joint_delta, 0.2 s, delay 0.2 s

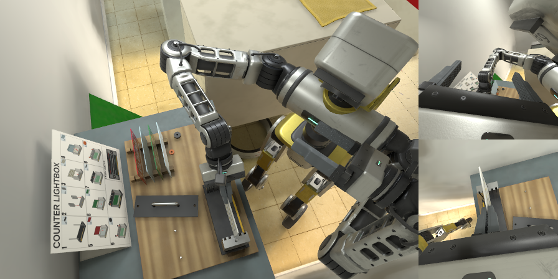R joints 108 49 -96 121 -84 57 15, 420 -64 1123, 29 49 -82, 86 -51 0, 2. L joints 74 2 0 119 92 -92 160, 297 18 1430, 0 -100 -6, -84 3 -53, 110. Torso joints 469. Base. Camera 576 43 1845, -31 -34 -89, -69 72 -3

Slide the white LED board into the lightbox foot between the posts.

R488517494518478481502498 B500500500
